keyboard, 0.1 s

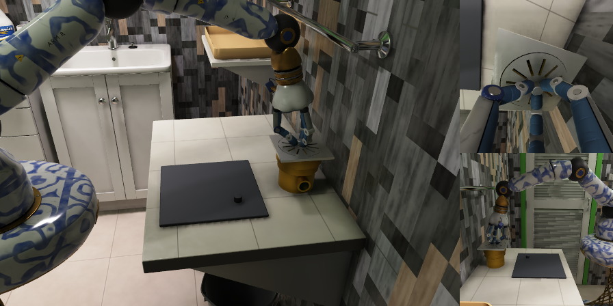R 168 402 757, 24 97 -1, 97 -24 -6, 11, tips 0 -12 145, 12 7 146, -12 7 146. Base. Camera 528, 0 50 86, 100 -1 0

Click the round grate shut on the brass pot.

> f4 x1
